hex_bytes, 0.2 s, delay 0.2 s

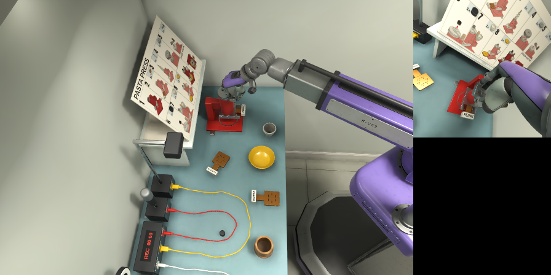R -8 958 763, 1 100 0, -95 1 32, 20, tips 14 27 122, 23 62 123, 5 63 123, -8 29 65, -17 31 57. Base. Camera 1992, -10 85 52, 99 12 0

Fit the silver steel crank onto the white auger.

7178A080381080673AF14800800800800800800800800800800800800800800800800800800
